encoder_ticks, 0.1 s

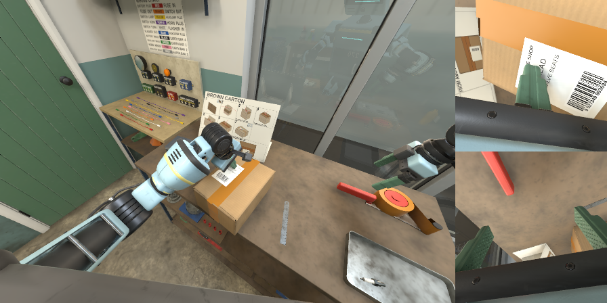R joints 70 62 -35 82 85 -91 -48, 531 -461 200, 19 29 -94, -85 53 -1, 110. L joints 70 10 -46 88 37 -92 -76, 576 27 138, 34 -23 -91, -74 53 -41, 0. Torso joints 458. Base. Head 6 43. Camera 162 9 600, 73 7 -68, 10 -99 0
2847,2758,1646,2981,3014,1016,1504,110,2840,2157,1524,3048,2468,1000,1185,0,458,0,0,2048,2115,2537

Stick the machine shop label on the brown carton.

2850,2758,1647,2982,3014,1014,1505,110,2843,2157,1524,3049,2471,993,1188,0,458,0,0,2048,2114,2537
